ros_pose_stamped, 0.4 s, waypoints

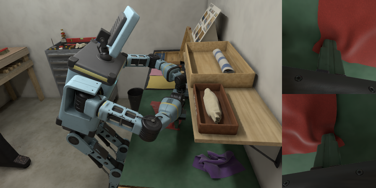R 504 -31 14, 0 0 -100, 99 -14 0, 0. L 542 205 14, 0 0 -100, -99 16 0, 0. Base. Camera 463 -976 833, -15 84 -52, 99 13 -8
right_pose: {position: {x: 0.5043, y: -0.0311, z: 0.0137}, orientation: {x: 0.754, y: 0.657, z: 0.001, w: 0.000}}
right_gripper: {position: 0.0000}
left_pose: {position: {x: 0.5419, y: 0.2049, z: 0.0136}, orientation: {x: -0.648, y: 0.761, z: -0.001, w: 0.002}}
left_gripper: {position: 0.0000}
base: {forward: 0.0000, left: 0.0000, turn_left: 0.000}

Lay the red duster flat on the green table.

right_pose: {position: {x: 0.5030, y: -0.0316, z: 0.0192}, orientation: {x: 0.754, y: 0.657, z: 0.001, w: 0.000}}
left_pose: {position: {x: 0.5404, y: 0.2060, z: 0.0191}, orientation: {x: -0.648, y: 0.761, z: 0.002, w: -0.001}}
left_gripper: {position: 0.0010}
base: {forward: -0.0001, left: 0.0002, turn_left: 0.000}
